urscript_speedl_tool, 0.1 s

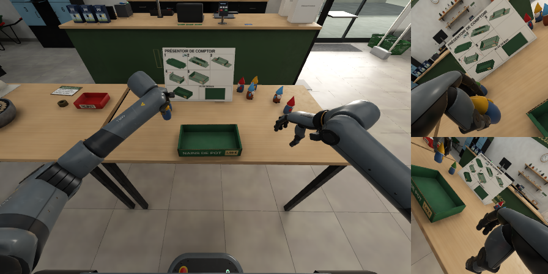R 305 434 399, -4 99 10, -38 -11 92, 62, tips 17 7 124, 27 85 125, 6 86 125, -16 86 121. L -189 444 584, 0 99 11, 1 11 -99, 36, tips 16 -18 124, 26 -72 125, 6 -71 124, -14 -65 121. Base. Head 0 48. Camera 1345, 0 74 67, 100 0 0

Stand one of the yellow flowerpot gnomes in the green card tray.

speedl(in_tool([0.000, 0.000, 0.000, 0.00, 0.00, 0.00]), a=5) # right
rq_move(91) # right
set_thumb([0.000, 0.000, 0.000]) # right
set_index([0.000, 0.000, 0.000]) # right
set_middle([0.000, 0.000, 0.000]) # right
set_ring([0.000, 0.000, 0.000]) # right
speedl(in_tool([0.234, 0.062, -0.014, 0.00, 0.00, 0.00]), a=5) # left
rq_move(198) # left
set_thumb([0.000, 0.000, 0.000]) # left
set_index([0.000, 0.000, 0.000]) # left
set_middle([0.000, 0.000, 0.000]) # left
set_ring([0.000, 0.000, 0.000]) # left
set_base([0.000, 0.000, 0.00])
set_head([0.00, 0.00])
